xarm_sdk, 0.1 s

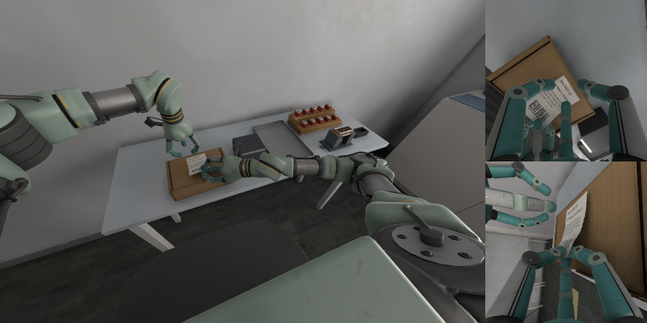R 486 -31 95, 54 77 -36, -36 -18 -92, 0, tips 0 -9 146, 6 3 146, -6 3 146. L 583 18 127, 14 0 -99, 99 2 14, 41, tips 0 29 146, 25 -14 146, -24 -14 146. Base. Head -20 48. Camera 100 -29 547, 62 -23 -75, -35 -94 0
right.set_servo_cartesian([485.9, -30.9, 95.2, -111.2, 10.2, -38.9])
right.set_gripper_position(0)
right.move_thumb(0.0, -8.9, 146.0)
right.move_index(5.8, 3.0, 146.2)
right.move_middle(-5.6, 2.9, 146.4)
left.set_servo_cartesian([583.4, 18.2, 126.7, 171.7, -0.1, 91.1])
left.set_gripper_position(245)
left.move_thumb(0.0, 28.8, 146.5)
left.move_index(24.6, -14.3, 146.2)
left.move_middle(-24.2, -14.2, 146.4)
base.move(0.0, 0.0, 0.0)
head.move(-20.4, 47.9)

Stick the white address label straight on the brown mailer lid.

right.set_servo_cartesian([486.5, -31.0, 94.9, -110.7, 10.5, -38.9])
right.set_gripper_position(1)
right.move_thumb(0.0, 0.2, 141.2)
right.move_index(-7.7, -4.5, 137.7)
right.move_middle(7.4, -4.0, 137.9)
left.set_servo_cartesian([589.6, -8.4, 94.3, 170.2, -0.1, 91.1])
left.set_gripper_position(261)
left.move_thumb(0.0, 29.8, 146.8)
left.move_index(25.9, -15.3, 146.7)
left.move_middle(-25.6, -15.3, 146.9)
base.move(0.1, 0.0, 0.0)
